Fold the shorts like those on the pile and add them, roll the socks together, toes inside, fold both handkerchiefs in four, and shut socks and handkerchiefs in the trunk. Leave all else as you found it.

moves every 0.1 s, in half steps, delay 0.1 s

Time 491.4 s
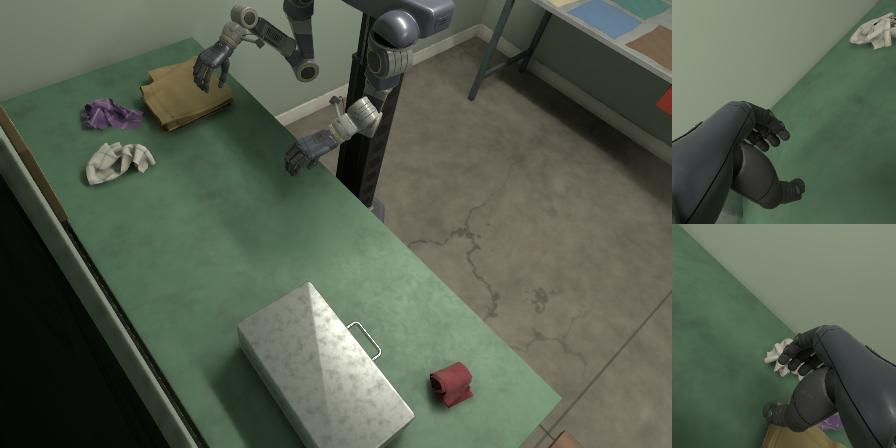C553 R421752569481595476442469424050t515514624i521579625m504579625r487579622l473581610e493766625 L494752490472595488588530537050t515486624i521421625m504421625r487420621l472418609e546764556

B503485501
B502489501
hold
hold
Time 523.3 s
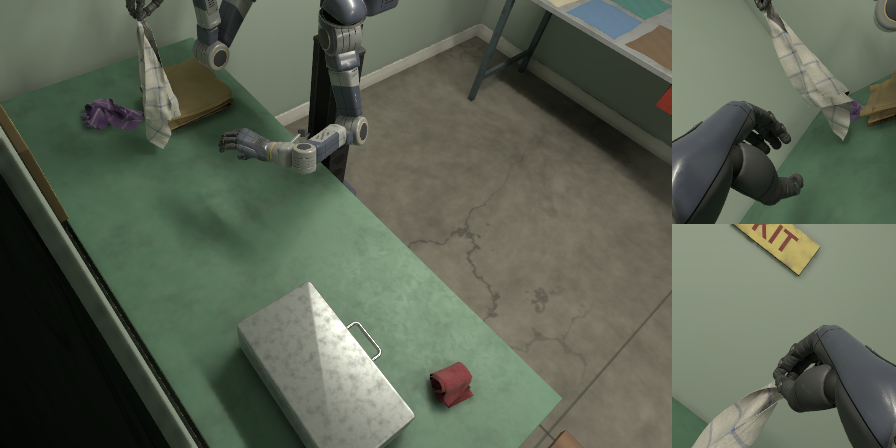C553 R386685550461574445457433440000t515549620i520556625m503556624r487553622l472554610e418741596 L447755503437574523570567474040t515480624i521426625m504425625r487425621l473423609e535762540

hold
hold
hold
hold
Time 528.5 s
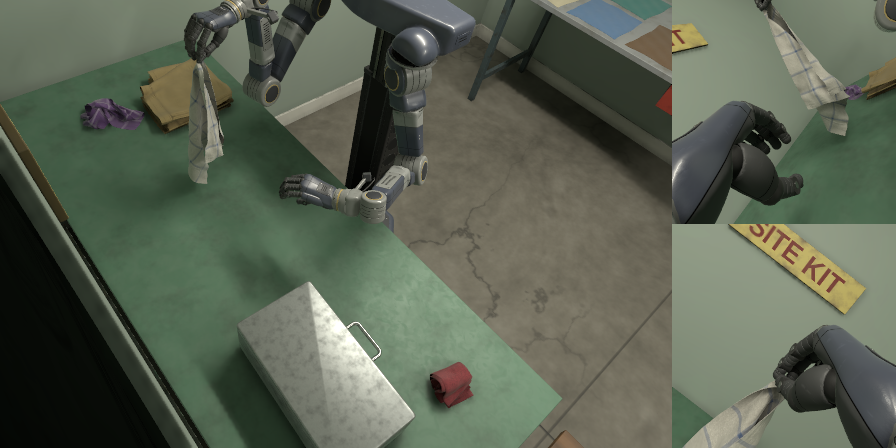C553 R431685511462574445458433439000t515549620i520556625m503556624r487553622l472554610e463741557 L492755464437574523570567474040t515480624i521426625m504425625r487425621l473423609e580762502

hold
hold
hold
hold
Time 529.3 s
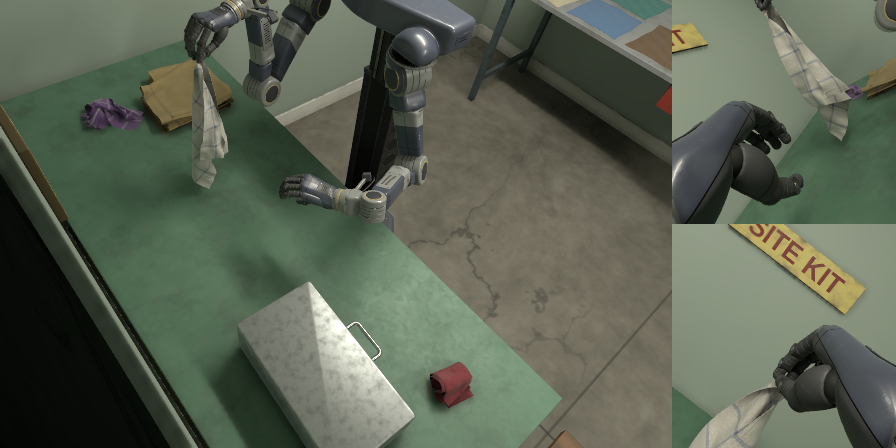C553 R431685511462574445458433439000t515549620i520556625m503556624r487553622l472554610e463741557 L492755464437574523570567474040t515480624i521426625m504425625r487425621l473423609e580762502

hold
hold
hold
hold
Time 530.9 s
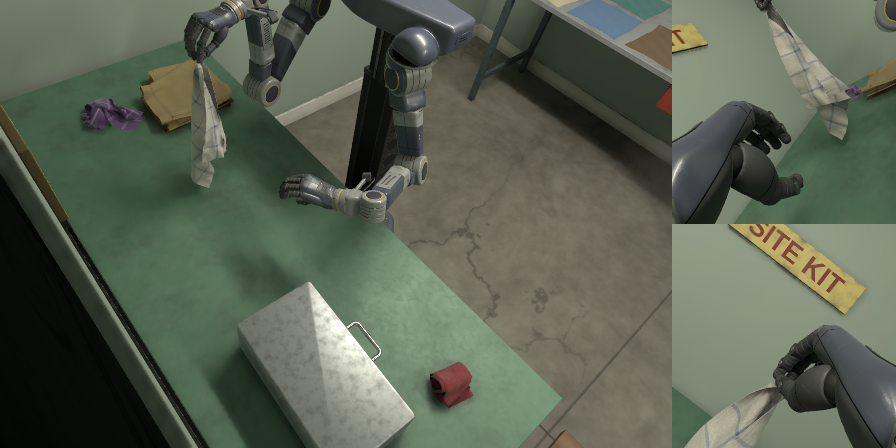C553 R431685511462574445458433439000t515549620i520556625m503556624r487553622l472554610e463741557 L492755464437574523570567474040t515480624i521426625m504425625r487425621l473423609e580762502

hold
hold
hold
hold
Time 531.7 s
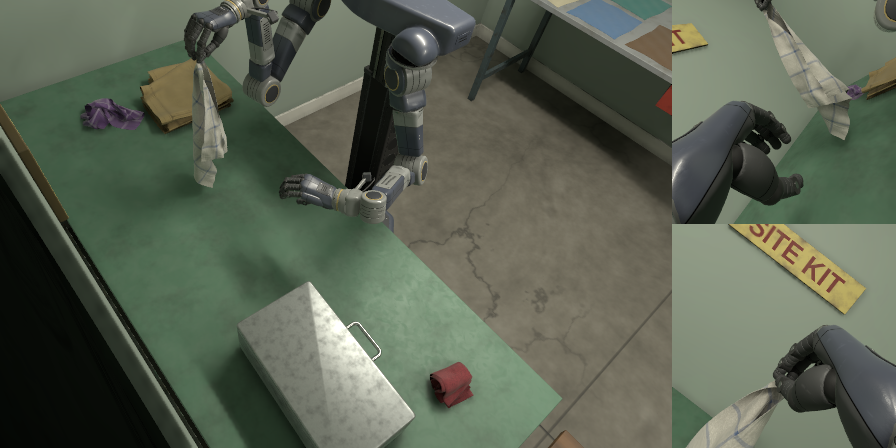C553 R431685511462574445458433439000t515549620i520556625m503556624r487553622l472554610e463741557 L492755464437574523570567474040t515480624i521426625m504425625r487425621l473423609e580762502

hold
hold
hold
hold
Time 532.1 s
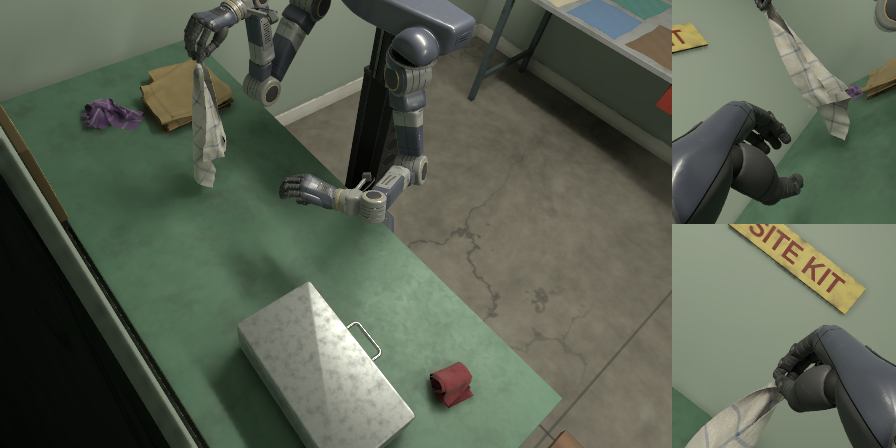C553 R431685511462574445458433439000t515549620i520556625m503556624r487553622l472554610e463741557 L492755464437574523570567474040t515480624i521426625m504425625r487425621l473423609e580762502

hold
hold
hold
hold
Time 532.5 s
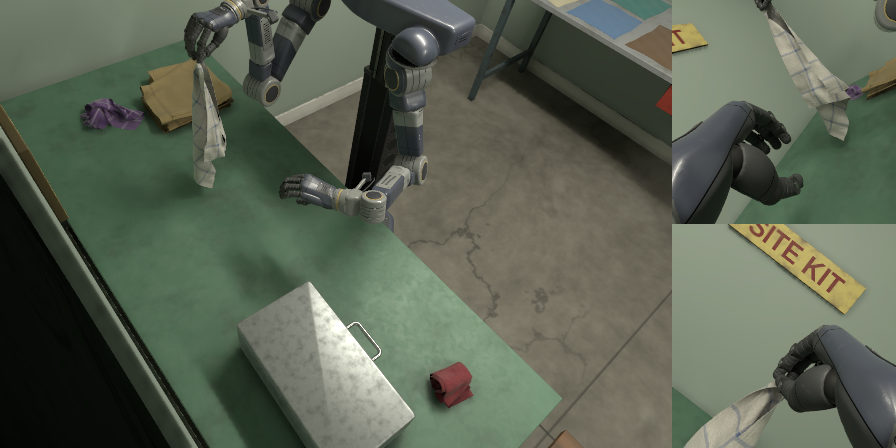C553 R431685511462574445458433439000t515549620i520556625m503556624r487553622l472554610e463741557 L492755464437574523570567474040t515480624i521426625m504425625r487425621l473423609e580762502

hold
hold
hold
hold
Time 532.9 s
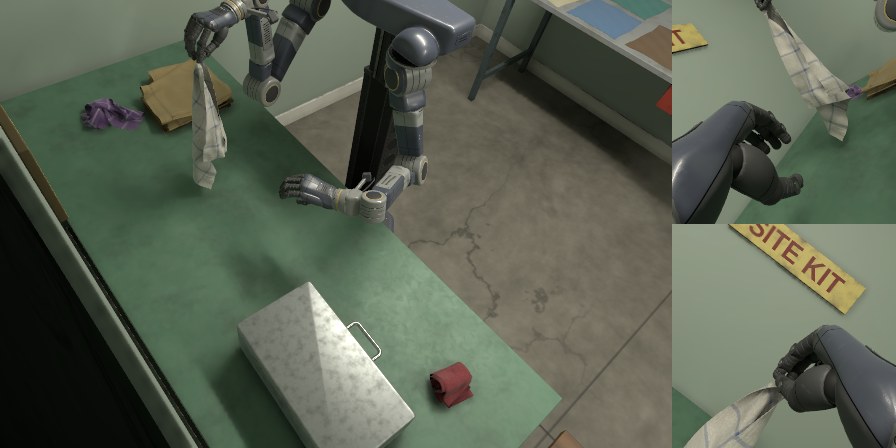C553 R431685511462574445458433439000t515549620i520556625m503556624r487553622l472554610e463741557 L492755464437574523570567474040t515480624i521426625m504425625r487425621l473423609e580762502

hold
hold
hold
hold
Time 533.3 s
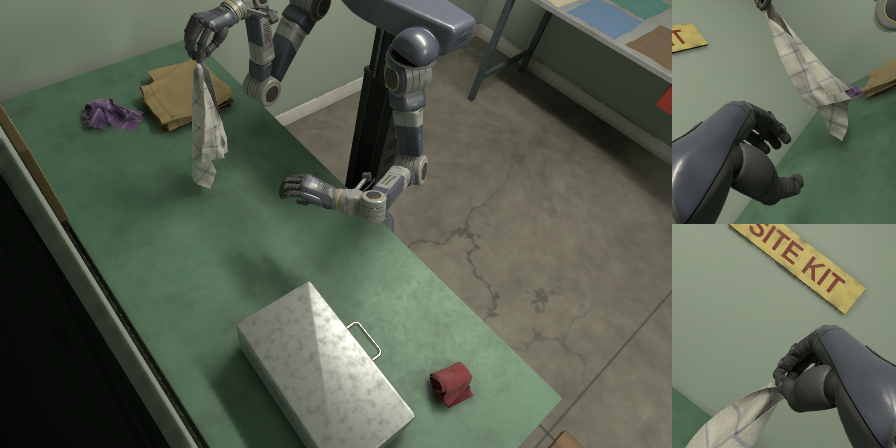C553 R431685511462574445458433439000t515549620i520556625m503556624r487553622l472554610e463741557 L492755464437574523570567474040t515480624i521426625m504425625r487425621l473423609e580762502

hold
hold
hold
hold
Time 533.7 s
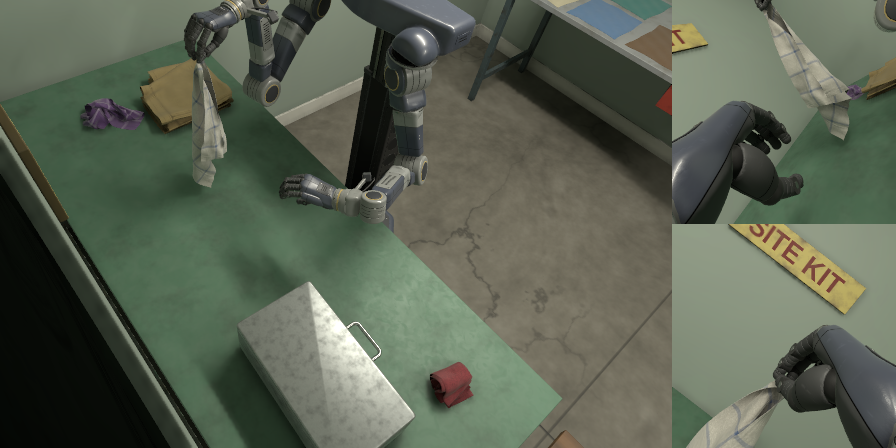C553 R431685511462574445458433439000t515549620i520556625m503556624r487553622l472554610e463741557 L492755464437574523570567474040t515480624i521426625m504425625r487425621l473423609e580762502

hold
hold
hold
hold
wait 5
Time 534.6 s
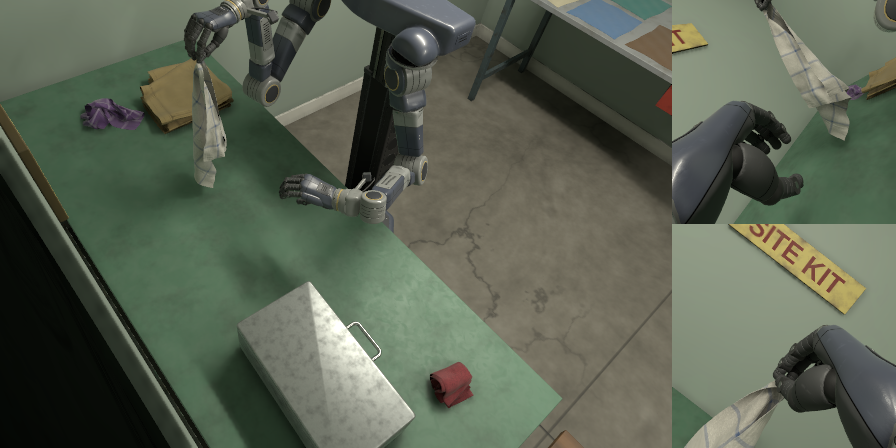C553 R431685511462574445458433439000t515549620i520556625m503556624r487553622l472554610e463741557 L492755464437574523570567474040t515480624i521426625m504425625r487425621l473423609e580762502

hold
hold
hold
hold
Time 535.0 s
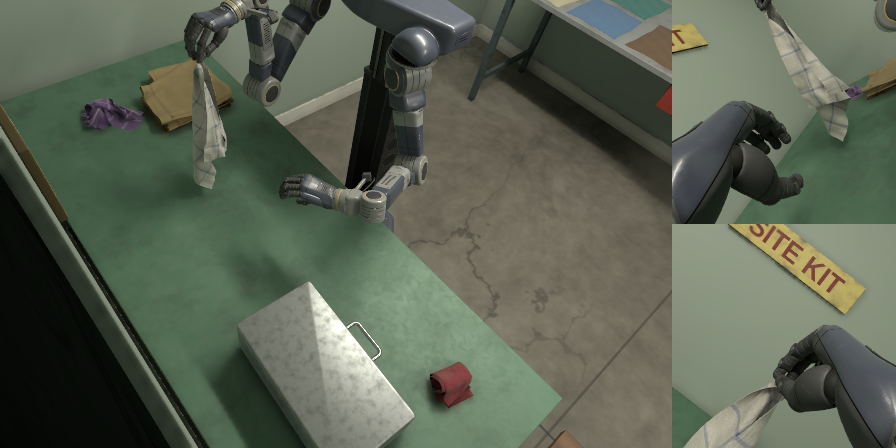C553 R431685511462574445458433439000t515549620i520556625m503556624r487553622l472554610e463741557 L492755464437574523570567474040t515480624i521426625m504425625r487425621l473423609e580762502

hold
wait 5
R530498468 L517498502
R556498434 L531498502499498499500
R567498423 L538500500
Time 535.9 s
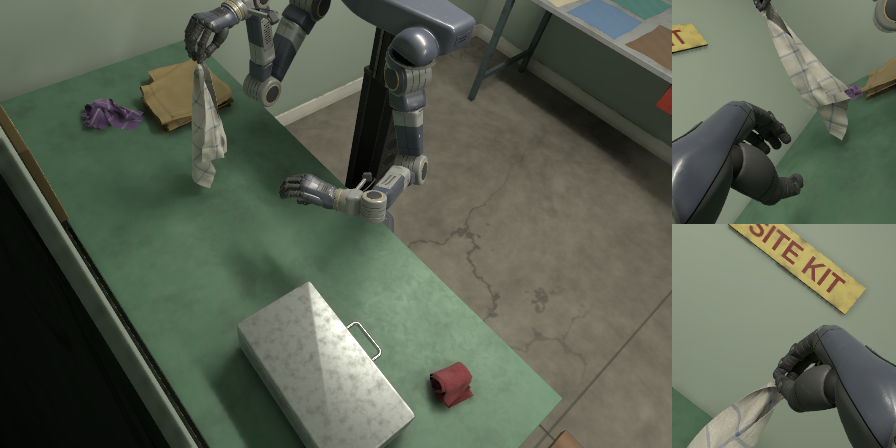C553 R432685508462574445458433439000t515549620i520556625m503556624r487553622l472554610e464741556 L493755464437574523570567474040t515480624i521426625m504425625r487425621l473423609e580762503

R563498430i500486494 L535500500500498497500
R556498437 L531500502500498497500
R547498443r500499500 L530498503500498497500
R541498450 L528498505
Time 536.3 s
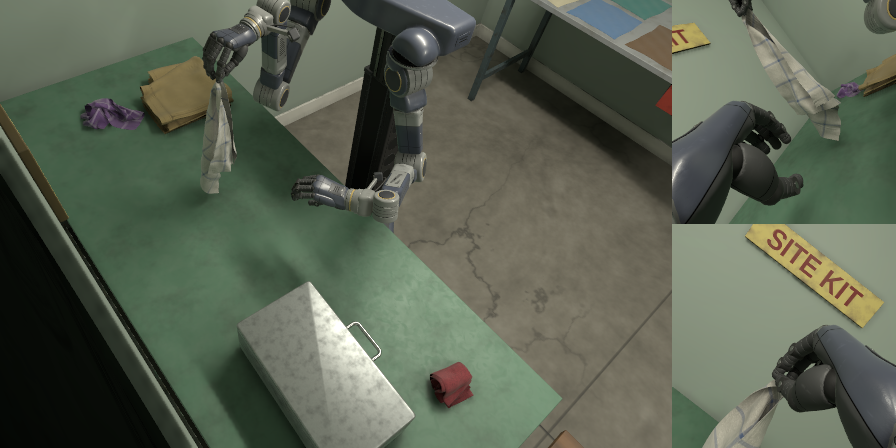C553 R446685492462574445458433439000t516549620i522555624m503556624r487553622l472554610e471740551 L501755464438575521571566475040t515480624i521426625m504425625r487425621l473423609e580763506

R537498455 L527498503499498499500
R535498459500502500500 L527498503499498499500
R531498463 L524498503500498497500
R527498468 L521500503500498497500
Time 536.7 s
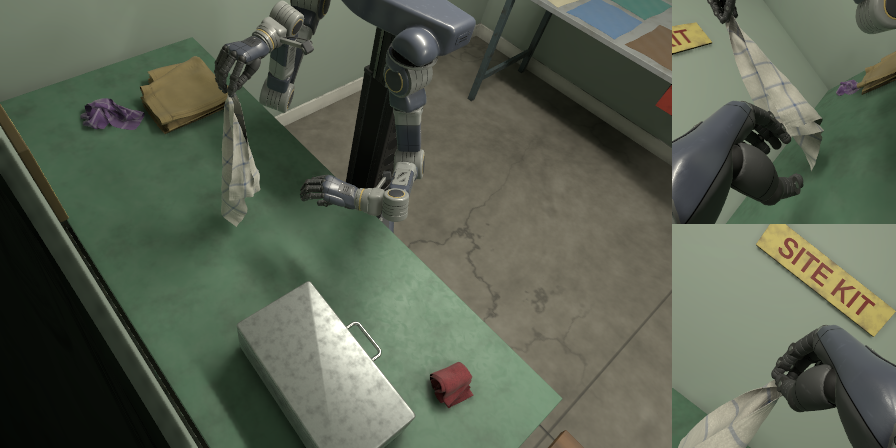C553 R454685481461574445457433439000t516550620i523555624m503556624r487552622l472554610e476738547 L507755464438576520572565476040t515480624i521426625m504425625r487425621l473423609e579764509

R522500474 L520500505500498497500
R518500478 L517498505
R515498481 L514498505499498499500
R512498484 L513498504499498499500
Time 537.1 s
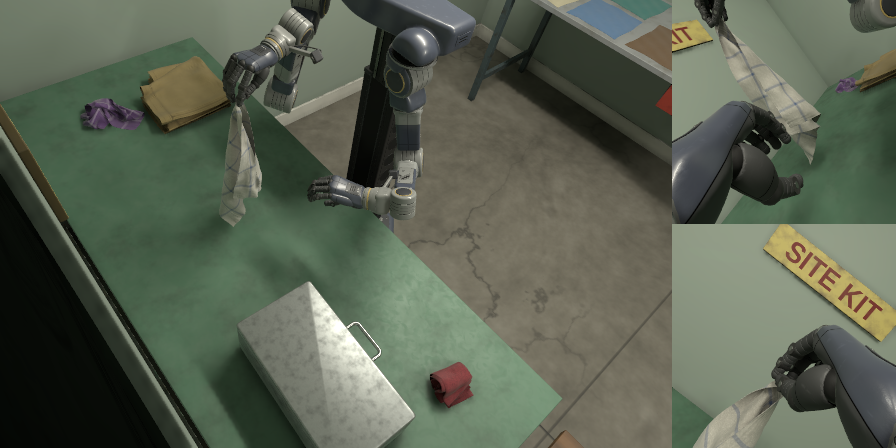C553 R459685474461574446457433439000t516550620i523555624m503556624r487552622l472554610e478736545 L511755464439577519574564477040t515480624i521426625m504425625r487425621l473423609e579764511

R509498487 L510498504500498497500
R505498491 L507498504500498497500
R503498497 L506498503499498499500e492502503
R499500501 L503500503499498499500e489502503
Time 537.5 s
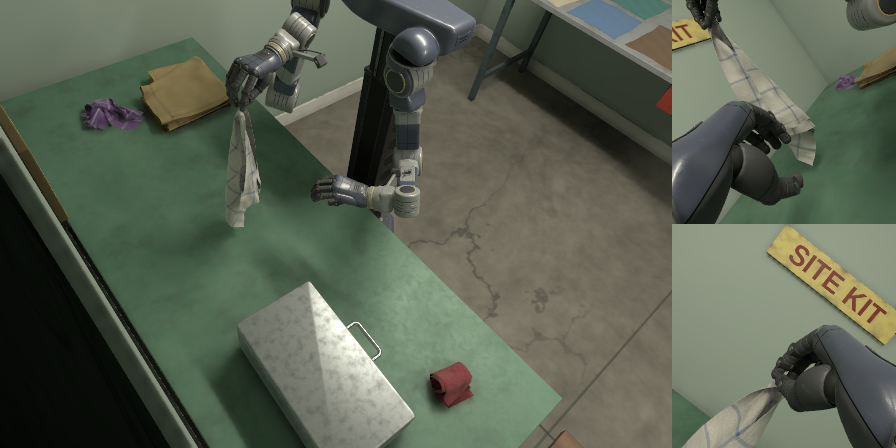C553 R461685470461574445457433439000t516550620i523555624m503556624r487552622l472554610e479735544 L514755464440578518575562478040t515480624i521426625m504425625r487425621l473423609e579764512

R492502506 L500500506500498497500
R484506515501500499500 L500498506500498497500
R475510526 L499498504499496499500
R469514534501500499500 L497498506499496499500
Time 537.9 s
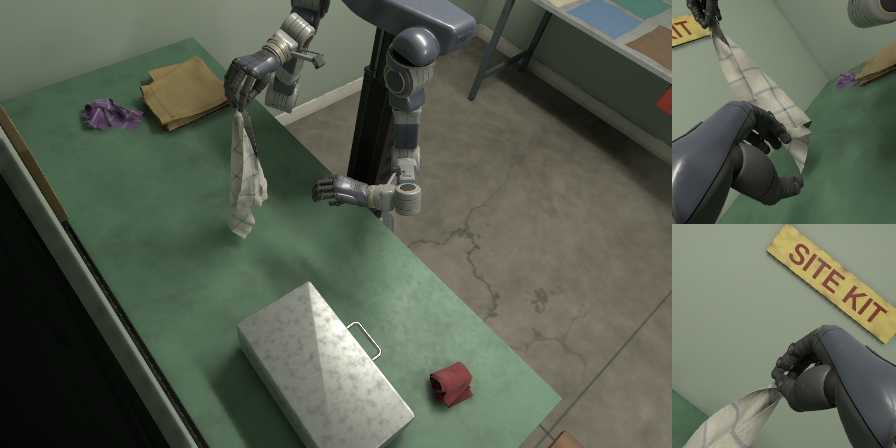C553 R459686471461575446457433439000t516550620i523555624m503556624r487552622l472554610e479736545 L514755464441579516576561479040t515480624i521426625m504425625r487425621l473423609e577765513

R463516540 L496498507
R459520544501500499500 L496498507500498497500
R458522545 L497498509
R461522545503502500500 L497498509499498499500
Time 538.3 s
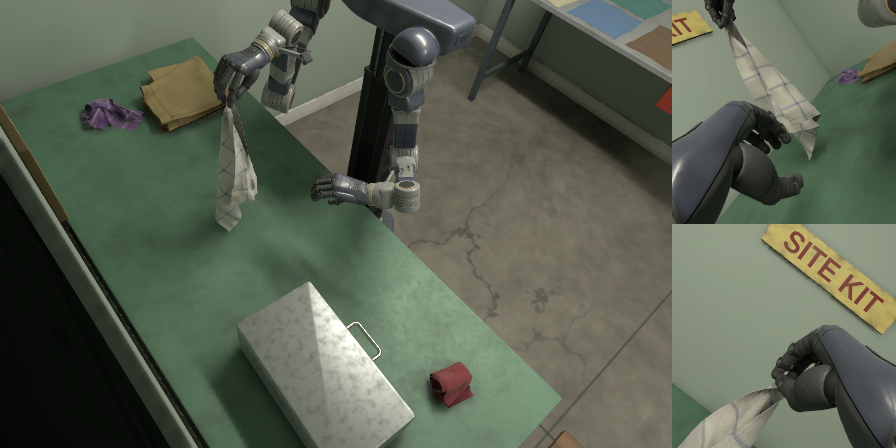C553 R452690479462576446456434439000t516550620i523555624m503556624r487552622l472554610e476740550 L513755465442580515578560481040t515480624i521426625m504425625r487425621l473423609e576765515

R462522544 L496498507499496499500
R468522541501500499500 L495498509499496499500
R470522538503500497500 L495500509500496497500e485504508
R474524533 L495500509500498497500e486502506
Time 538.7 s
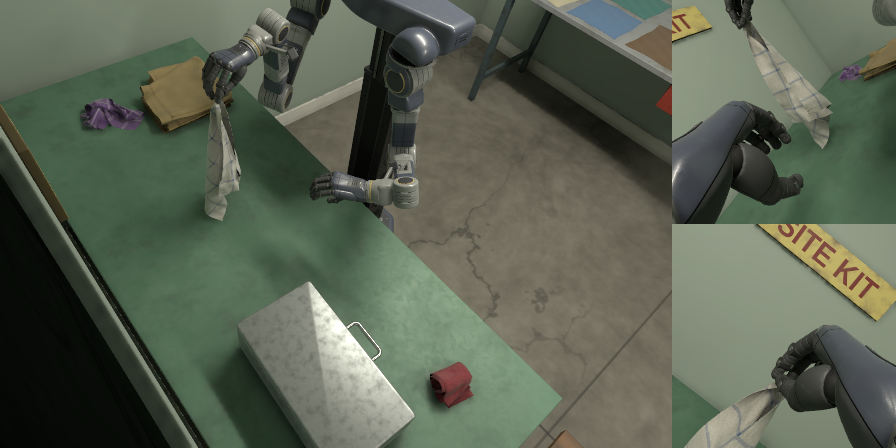C553 R443695487462576448455436438000t516550620i523555624m503556624r487552622l472554610e473746556 L512755466442581513579559482040t515480624i521426625m504425625r487425621l473423609e574765517

R476528532504500498500 L495498509500498497500
R476528532503500497500 L495500509500496497500
R476528532503500497500 L492500512500496497500
R476530532 L492500512497498497500
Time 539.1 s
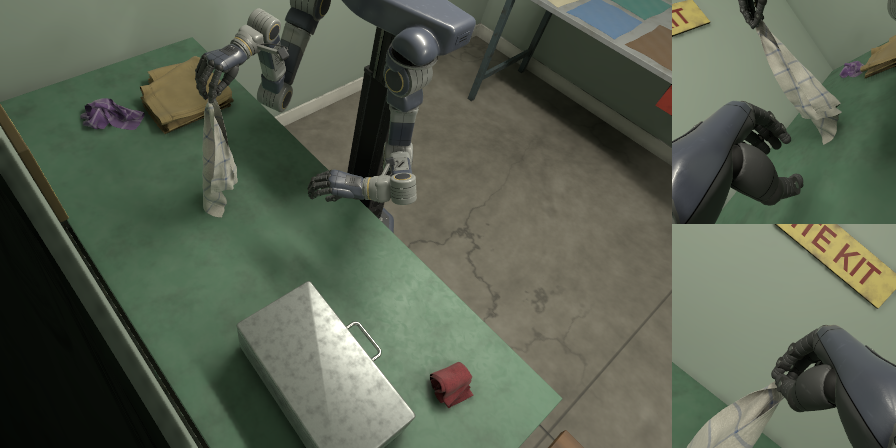C553 R438701494464578450454438436000t516550620i523555624m503556624r487552622l472554610e473750562 L511755467444582512581557484040t515480624i521426625m504425625r487425621l473423609e571766519

R477532531504500498500 L490500510497498497500
R478534529 L490500510500496497500
R478534529503500497500 L489500512500496497500
R480536530503500497500 L491502513500496497500
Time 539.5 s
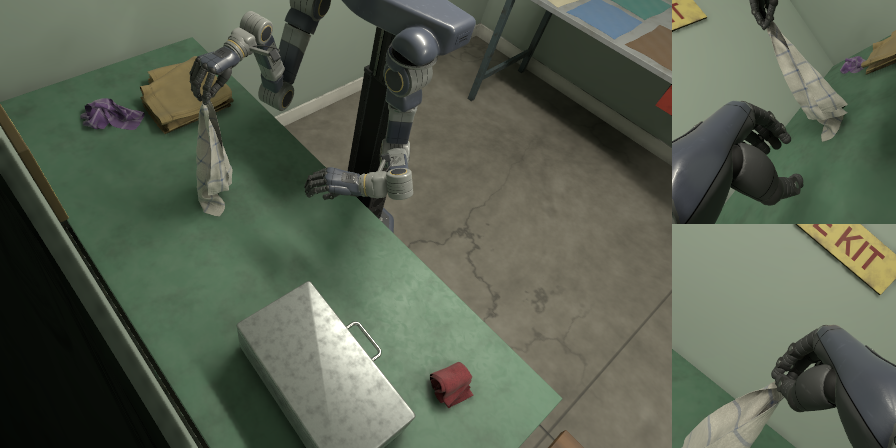C553 R432708500465580451454440435000t516550620i523555624m503556624r487552622l472554610e473754569 L509755469446583509582555486040t515480624i521426625m504425625r487425621l473423609e569766521

R478534529503500497500 L491502513
R478534529 L489500512499498499500
R478536529504500498500 L488502513500496497500
R478538529 L488502513500496497500
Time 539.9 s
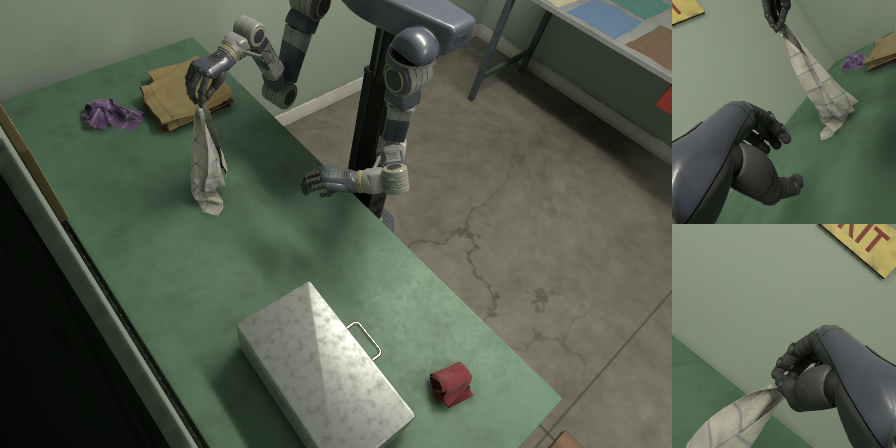C553 R428716506467582453452442434000t516550620i523555624m503556624r487552622l472554610e476759577 L507756471447584508583554488040t515480624i521426625m504425625r487425621l473423609e567766524

R478536529503500497500 L488502513500498497500
R480534528503500497500 L489502512500498497500
R480536528 L488502513499496499500
R478536529503500500500 L488502513497496497500
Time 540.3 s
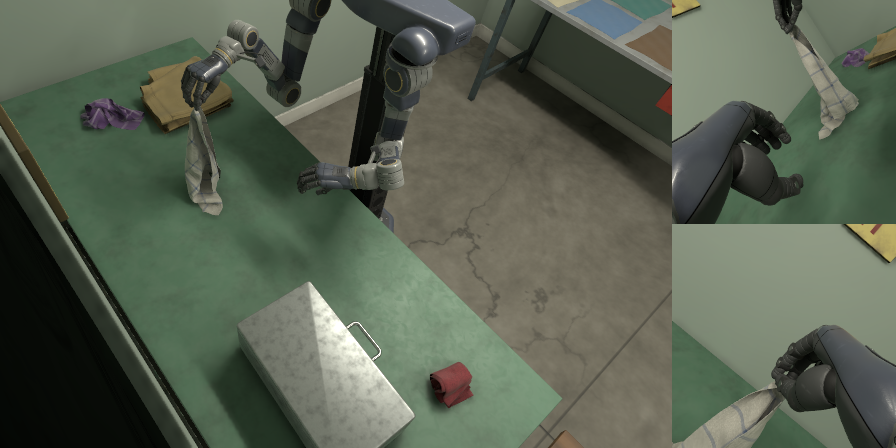C553 R423724512468583455451445432000t516550620i523555624m503556624r487552622l472554610e479762583 L504757474449586507585552490040t515480624i521426625m504425625r487425621l473423609e564766527

R477534531504500498500 L488502513498496496500
R478532529503500497500 L488500513500496497500
R478532529503500497500 L489502515500496497500
R478532529503500497500 L489502515501496496500
